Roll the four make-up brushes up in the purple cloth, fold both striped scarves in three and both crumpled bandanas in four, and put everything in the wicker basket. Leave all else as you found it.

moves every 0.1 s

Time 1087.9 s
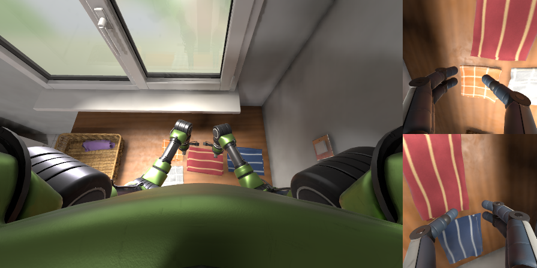C569 R523734321500597524514476596044t500469646i512530647m488530647e555656247 L475734326500597524486524404043t500531645i512470646m488470647e442656253 E500569

B500481500
B500486500
B500492500
hold
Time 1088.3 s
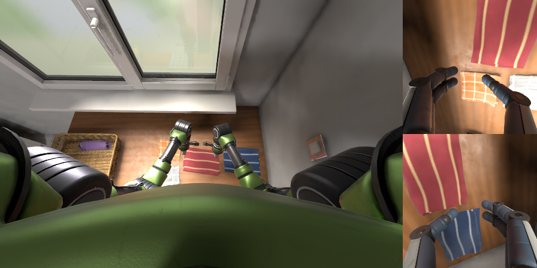C569 R523734321500597524514477596044t500469646i512530647m488530647e556656247 L475734326500597524486523404043t500531645i512470646m488470647e443656253 E500569

hold
R498502498 L499502499
R499506498499500500500 L500506498499500500500
R501511497498500500500 L502511497498500500500
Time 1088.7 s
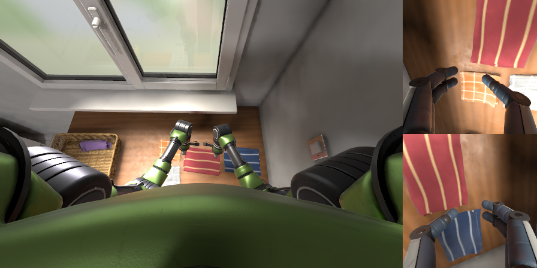C569 R524735321501597523514477596044t500469646i512530647m488530647e558656247 L476735326500597523486523404043t500531645i512470646m488470647e445656253 E500569

R501514497497500500500 L503514497497500500500
R501517496496500500500 L503517496496500500500
R501519496496500500500 L503519496496500500500
R500520495496499500500 L502520496496500500500
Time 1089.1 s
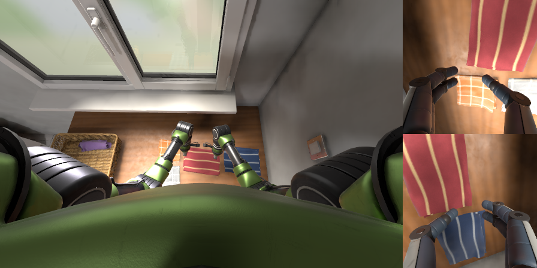C569 R523741320501598519514481597044t500469646i512530647m488530647e556656250 L477741325500598519486519403043t500531645i512470646m488470647e446656256 E500569

R500520495496499500500 L502520496496499500500
R500521495496500500500 L502520495496499500500
R501521496496500500500 L502520496496499500500
R501520496495500500500 L502520496495500500500
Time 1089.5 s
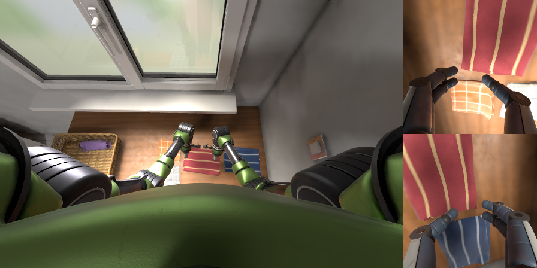C569 R524749318501599514514486598044t500469646i512530647m488530647e555656253 L478749323500599514487514402043t500531645i512470646m488470647e448656260 E500569

R501520496495500500500 L502520496495500500500
R500520497496500500500 L502520497496500500500
R500520496496499500500 L501521496496500500500
R500520497496499500500 L501520496496500499500
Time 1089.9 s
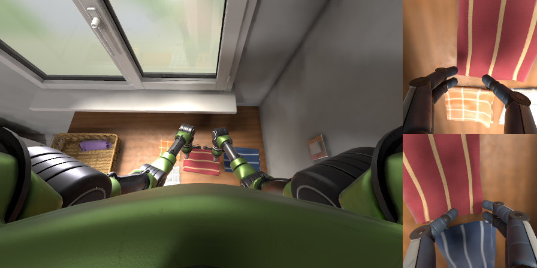C569 R524755317501600509513491599044t500469646i512530647m488530647e553656259 L478755322500600509487509401043t500531645i512470646m488470647e450655266 E500569

R501520496496500500500 L501520497496500499500
R501520497496500500500 L501519497496500500500
R501518497496500500500 L501518498496500500500
R500514498497500500500 L501515497497500500500
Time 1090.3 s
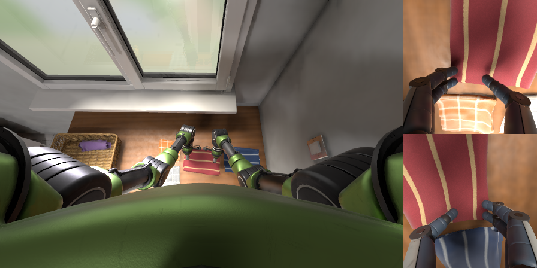C569 R524763316501600503513496599044t500469646i512530647m488530647e550655265 L479763322500600503487503401043t500531645i512470646m488470647e453654273 E500569

R500511498 L501511498497500500500
R500506498499500500500
L500502498
hold
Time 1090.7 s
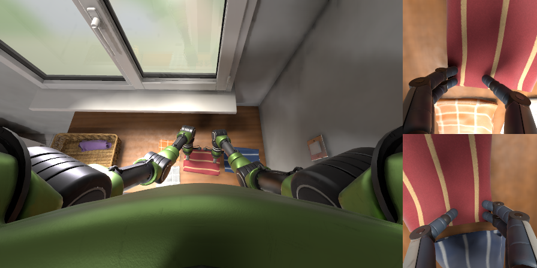C569 R524765316501600502513498599044t500469646i512530647m488530647e549655268 L479765321500600501487501401043t500531645i512470646m488470647e455653277 E500569

hold
hold
hold
R500500500 L500500500
R500501500 L500501500
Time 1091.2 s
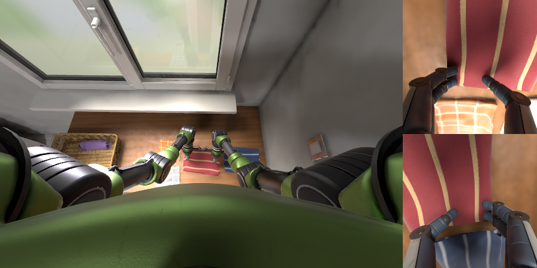C569 R524765316501600502513498599044t500469646i512530647m488530647e549655268 L479765321500600501487501401043t500531645i512470646m488470647e455652277 E500569

R500502499 L500502499
R500503499 L500502499
R500503499 L500502499
R500503499 L500503499
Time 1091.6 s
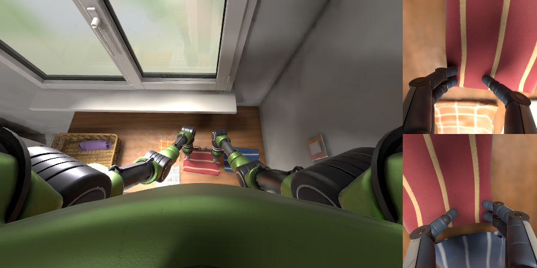C569 R524766316501600502513498599044t500469646i512530647m488530647e549655269 L479766321500600501487501401043t500531645i512470646m488470647e456652278 E500569

R500502499
hold
R500501499i500500499
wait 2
Rt500503500i500497500m500497500 Lt500497500i500503500m500503500
Rt500505500i500496500m500495500 L500501499t500496500i500504500m500504500
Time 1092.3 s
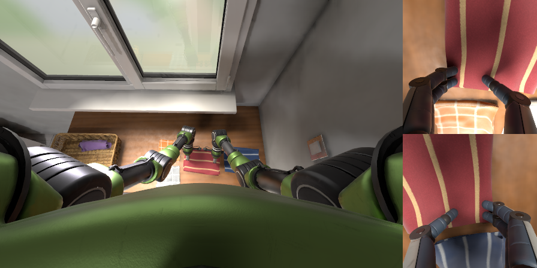C569 R524766316501600502513498599043t500469646i512530646m488530647e549655270 L479766321500600502487502401043t500531645i512470646m488470646e456652279 E500569

R500502499i500496500 Lt500496500
Rt500505500i500496500m500495500 L500502499t500495500i500504500m500504500
Rt500505500i500496500m500495500 Li500504500m500504500
Rt500505500i500496500m500495500 Lt500496500i500504500
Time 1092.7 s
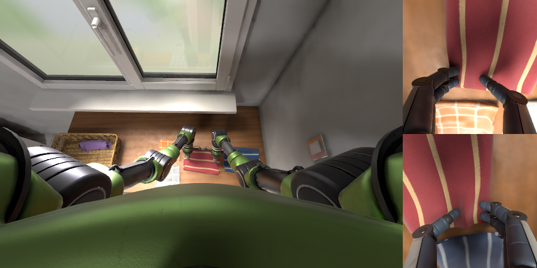C569 R524766316500600502513498599033t500475645i512525646m488524647e549655271 L479766322500600502487502401034t500525645i512475646m488474646e456652280 E500569

Rt500505500i500496500m500495500 Lt500496500i500504500m500504500
Rt500505500i500496500m500495500 Lt500496500i500504500
Rt500505500i500496500m500495500 L499501498t500496500i500504500m500504500
Rt500505500i500496500m500495500 Lt500496500i500504500
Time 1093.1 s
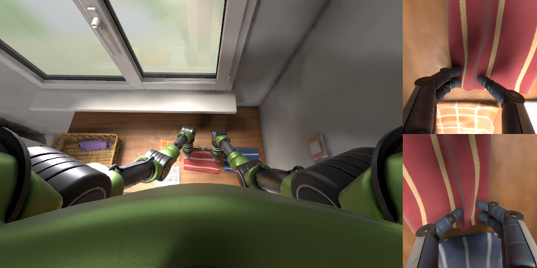C569 R524766316501600502513498599023t500480645i512520646m488520647e549654271 L479766322500600502487502401027t500521645i512478646m488477646e456652280 E500569

R500502499t500504500i500496500m500495500 L499502498t500496501i500504501m500504501
Rt500504500i500496500m500495500 Lt500496501i500504501
Rt500504500i500496500m500495500 Lt500495500i500504500m500504500
Rt500504500i500496500m500495500 L499502498t500494500i500505500m500505500
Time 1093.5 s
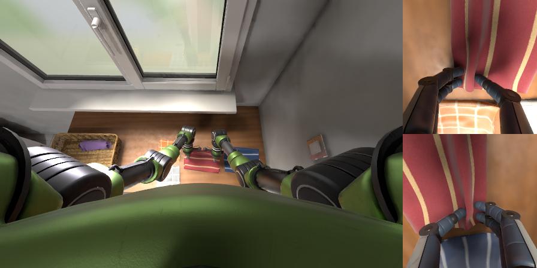C568 R524766316501600502513498599015t500484645i512516646m488516647e549654271 L479766322500600502487502401019t500517646i512482647m488481646e456652280 E500569

Rt500504500i500496500m500495500 Lt500494500i500505500
Rt500504500i500496500m500495500 Lt500495500i500505500m500504500
Rt500504500i500495500m500495500 Lt500494500i500505500m500504500
R501503498t500505500i500495500m500495500 Lt500494500i500505500m500504500
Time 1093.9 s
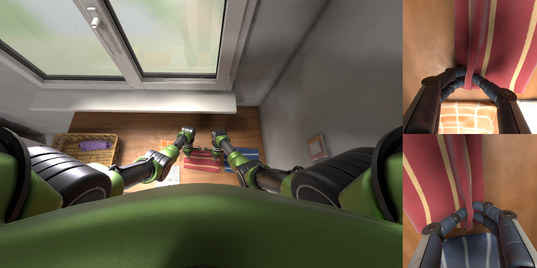C569 R524766316501600502513498599008t500487645i512513647m488512647e549655270 L479766322500600502487502401010t500512646i512485647m488484646e456652279 E500569

Rt500501500i500495500m500495500 Lt500499499i500505500m500505500
R501502498i500494500m500499500 L499502499i500506500m500505500
Rt500500499i500494499 Lt500500499i500501499m500506500
Ri500493499 L499501498m500506500
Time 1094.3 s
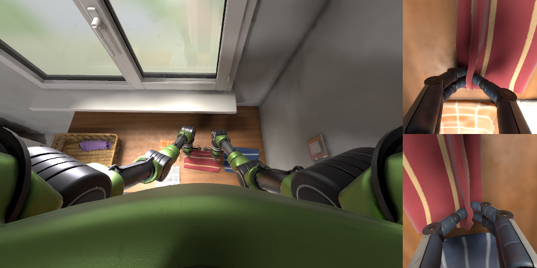C569 R524766317501600502513497599006t500487646i512509647m488511647e549655270 L479766322501600502487502401007t500512646i512488647m488488647e456652279 E500569

Rt500508497i500493497m500493498 Lt500499500m500506500
Rt500516493i500488494m500487495 L499502497t500492497i500507498m500505498
R500502497499500500500t500523489i500484491m500483492 Lt500485493i500513496m500510495
Lt500478488i500518492m500516492
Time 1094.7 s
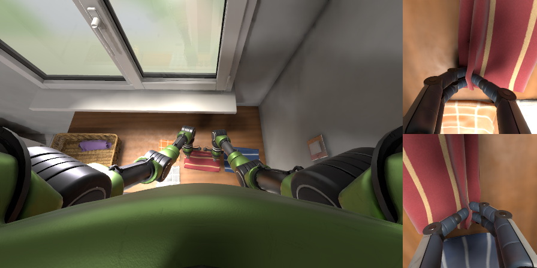C569 R524766316501600502513498599000t500491644i512506646m488508646e549655270 L479766322500600502487502401003t500510645i512490646m488490646e456652279 E500569

Rt500518491 Lt500480489m500515493
R501502499i500485493 Li500516493
Li500515494
L500502499
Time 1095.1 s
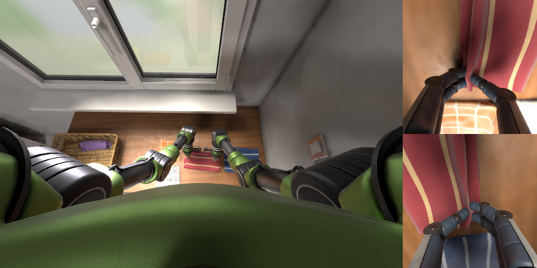C569 R524766316500600502513498599000t500491644i512507646m488508646e549654271 L479766321500600502487502401001t500509644i512491645m488490646e456652279 E500569

hold
hold
L499502498
R500502499
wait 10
R501500499501500500500 L499499498501500500500
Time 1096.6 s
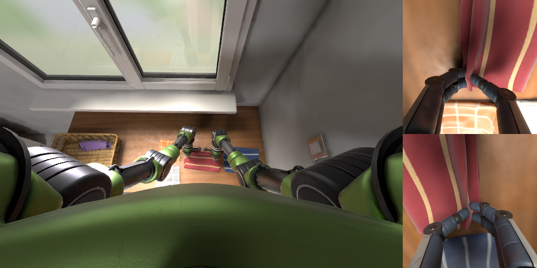C569 R524766316500600502513498599000t500491644i512507646m488508646e548654271 L479766322500600502487502401001t500509644i512491645m488491646e456652280 E500569

R501497498 L499496498
R501493498502500500500 L500492498502500500500
R501489497503500500500 L500488497502500500500
R500485496504500500500 L500486496503500500500
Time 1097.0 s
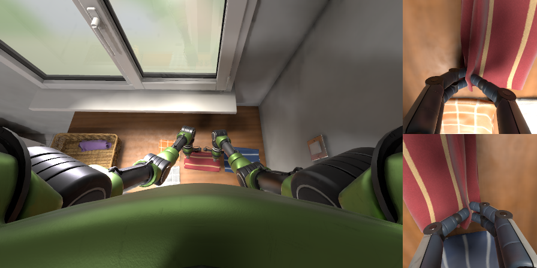C569 R524765315500600503513497599000t500491644i512507646m488507646e550655267 L479765321500600503487503401001t500509644i512492645m488491646e454653275 E500569

R500484495504500501500 L500484495504500500500
R500483496504500501500 L500484495504499500500
R500484496504500500500 L499484495505499500500
R500484495505500500500 L499484495505499500500
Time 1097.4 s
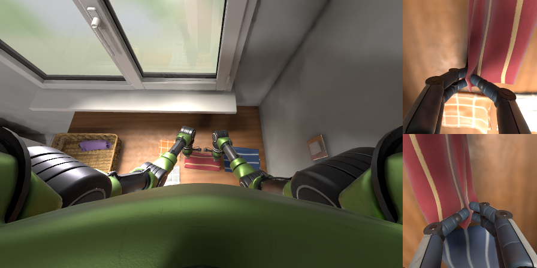C569 R524759315500600508513492599000t500491644i512507646m488507646e553656259 L479759320500600508487508401000t500508644i512492646m488490646e451655267 E500569

R500484495505499500500 L499484494505500500500
R500484493505499500500 L499484493505500500500
R500484493505499500500 L499484492505499500500
R500485493505499500500 L499485492505499500500
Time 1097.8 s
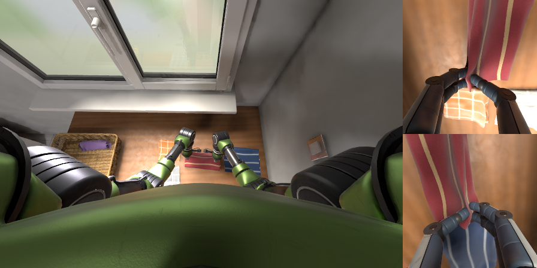C569 R524753313500599514512486598000t500491644i512507646m488507646e556656251 L479753318500599514488514402000t500508644i512492646m488490646e447656258 E500569

R500486493505499500500 L499486492504499500500
R500489494 L499489493503500500500
R500492496503500500500 L499492495503500500500
R500495497 L499495496
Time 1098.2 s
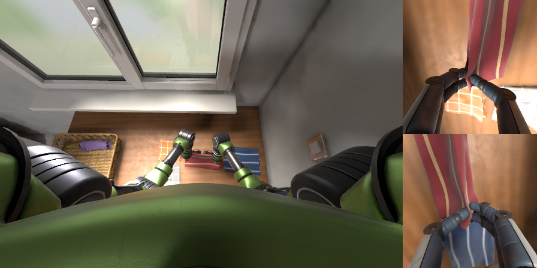C569 R524749312500598519511482598000t500491644i512507646m488507646e558656247 L478749316500598518488518402000t500508644i512492646m488490646e445656253 E500569

hold
hold
hold
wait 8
R500497498501500499500 L500497498
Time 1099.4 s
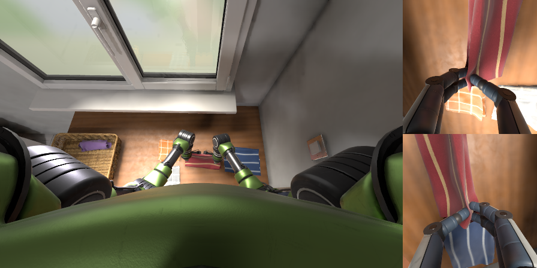C569 R524749311500598519512481597000t500491644i512507646m488507646e558656245 L478749316500598519489519403000t500508644i512491646m488490646e444656252 E500569

R500494496 L500494495502499500500
R499489493503499499500 L499489492503499500500
R499485491504499500500 L498485488504499499500
R498481489505498500500 L498481487505499499500
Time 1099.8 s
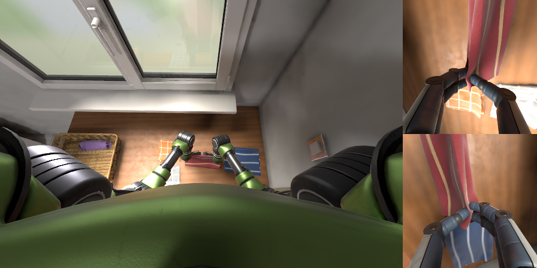C569 R524746310500598522511478597000t500491644i512507646m488507646e560656242 L478746314500598522490522403000t500508644i512491646m488490646e442656248 E500569

R498480489505498500500 L498480486505499499500t500482491
R497479489506498500500 L498479487505498500500
R497479490506499500500 L498479487505498500500
R497478490506499499500 L497478487506498500500
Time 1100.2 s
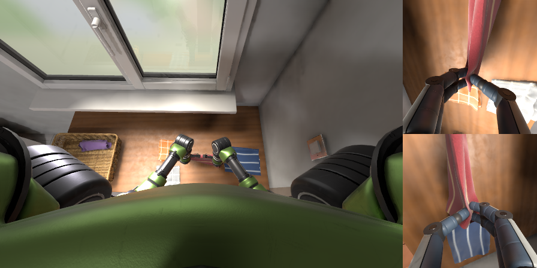C568 R523739307500596528509472596000t500491644i512507646m488507646e565654236 L478739310500596528492528404000t500508644i512491646m488490646e437655240 E500569

R496478491506499499500 L497478487506499499500
R496478490506498499500 L496478488506499499500
R496478490506499500500 L496478489507499499500
R495478491506499500500 L495478489507499500500
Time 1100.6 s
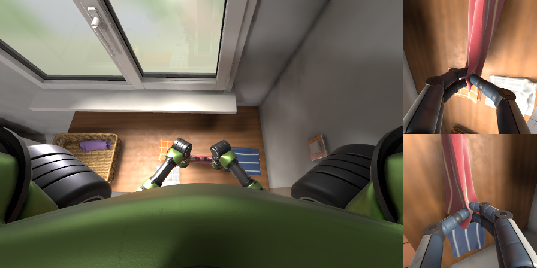C568 R522731304501594535507465593000t500491644i512507646m488507646e570653232 L476731306501594535493534406000t500508644i512491646m488490646e431653233 E500569

R495478491507499500500 L495478490507498500500
R495478492507498499500 L494478490507498499500
R495478492507498499500 L494478490507498499500
R495478493507498499500 L495478491507499499500
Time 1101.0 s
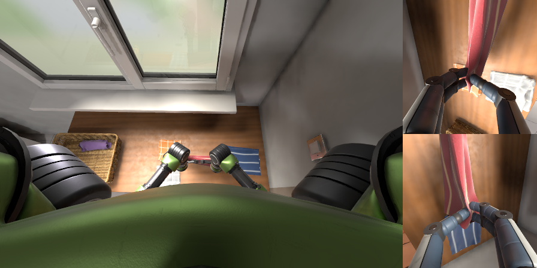C568 R520724301501591542505458590000t500491644i512507646m488507646e576651229 L474723303500591542495542409000t500508644i512491646m488490646e425650227 E500569

R495478493506499500500 L495478492506499499500
R495477494506499500500 L495477492506499499500
R495477495506499499500 L495477492506499500500
R495477495506499499500 L495477493506499500500
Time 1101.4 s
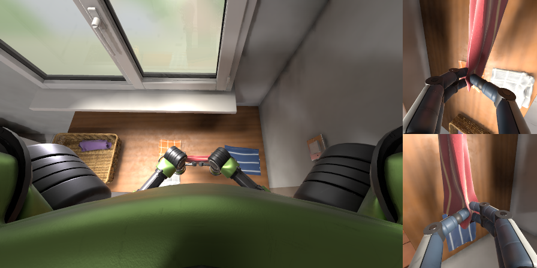C568 R518716299500587549503451587000t500491644i512507646m488507646e581649229 L473716300501587549497549413000t500508644i512491646m488490646e419647222 E500569

R495477495506499499500 L495477494506498499500
R496478495506499499500 L495478494506499499500
R496479496506499499500 L496479495506499499500
R497483497505499500500 L496483496505499500500
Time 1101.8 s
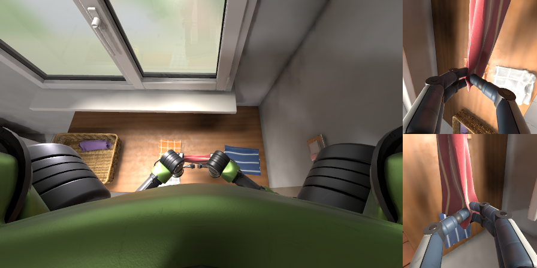C568 R517709298501584554502446584000t500491644i512507646m488507646e586649231 L471709299501584554498554416000t500508644i512491646m488490646e414644219 E500569

R497487498503499500500 L497487498504499500500
L498493498
hold
R500499500
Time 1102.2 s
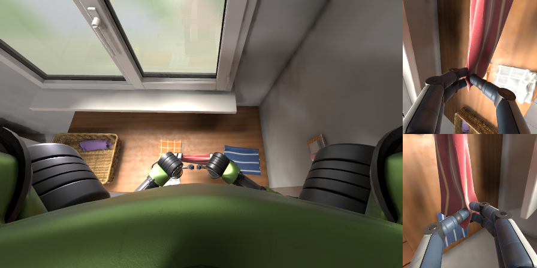C568 R516705298500582557501443582000t500491644i512507646m488507646e587648232 L470705298500582557499557418000t500508644i512491646m488490646e411643218 E500569

hold
hold
hold
hold
R501500500
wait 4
L500499500 B500502500
B500506500
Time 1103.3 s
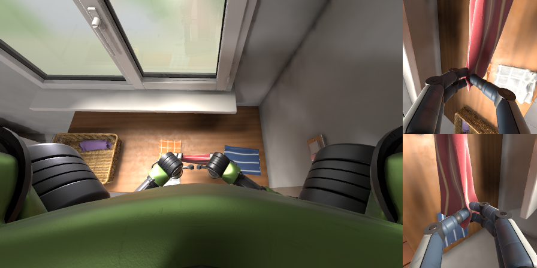C568 R516705298500582557501443582000t500491644i512507646m488507646e587648231 L470705298500582557499557418000t500508644i512491646m488490646e411643218 E500569

B500512500
R498500500 B500518500
B500524500
B500528500
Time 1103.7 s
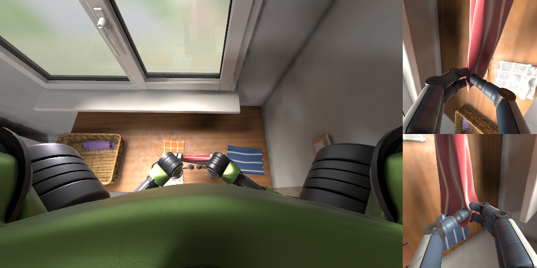C568 R515705298500582557501443582000t500491644i512507646m488507646e585648232 L470704298500582557499557418000t500508644i512491646m488490646e410643218 E500569

B500533500
B500538500
B500542500
B500546501
